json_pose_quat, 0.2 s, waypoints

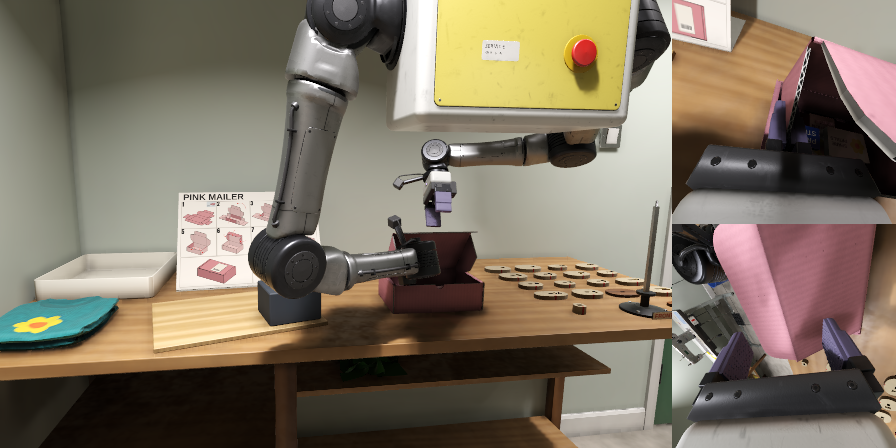R 407 -74 228, -50 10 -86, 86 -8 -51, 87. L 377 44 105, 95 5 -32, 7 -100 6, 2. Base. Camera -618 324 366, 98 -13 -15, -13 -99 1
{"right": {"position": [0.407, -0.074, 0.228], "rotation": [0.214, -0.718, -0.643, 0.158], "gripper": 0.087}, "left": {"position": [0.377, 0.044, 0.105], "rotation": [0.001, 0.810, 0.047, 0.585], "gripper": 0.002}, "base": [0.000, 0.000, 0.000]}

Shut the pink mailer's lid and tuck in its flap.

{"right": {"position": [0.406, -0.058, 0.218], "rotation": [0.221, -0.680, -0.666, 0.214]}, "left": {"position": [0.378, 0.044, 0.105], "rotation": [0.004, 0.808, 0.049, 0.587], "gripper": 0.000}}
